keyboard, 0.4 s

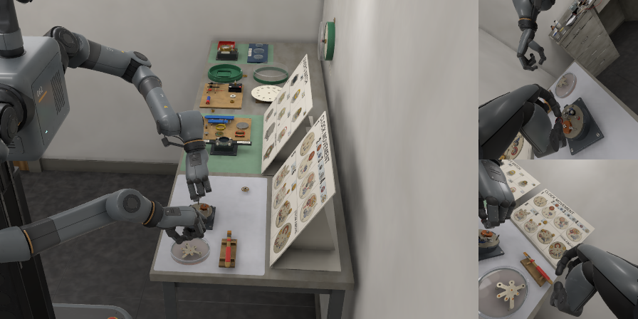R -114 979 1125, 30 95 8, 92 -31 25, 3, tips 17 32 107, 25 60 109, 6 44 74, -13 40 66. L -109 1020 1356, 22 97 -4, -4 5 100, 2, tips 17 -32 108, 25 -57 109, 6 -44 67, -13 -42 60. Base. Camera 1092, 0 55 84, 100 -1 0

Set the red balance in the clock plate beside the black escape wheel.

L> a18 f7 s4 i1 e6 j2 x2
